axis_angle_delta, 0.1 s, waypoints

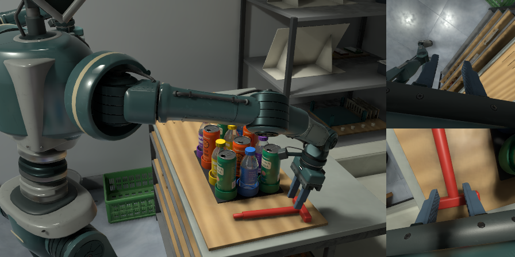R 473 -449 62, -19 17 -97, 67 75 0, 41. L 356 430 335, 0 0 -100, 97 -24 0, 41. Base. Camera -385 -810 763, 67 58 -46, 65 -76 -2

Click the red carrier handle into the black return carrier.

right position: 0.0 0.0 -2.6; rotation: 0.59 0.18 -0.79 0.3
left position: 0.1 -0.1 -0.1; rotation: 0.56 0.04 -0.83 0.4; gripper: 4.0
base: 0.0 0.0 0.0
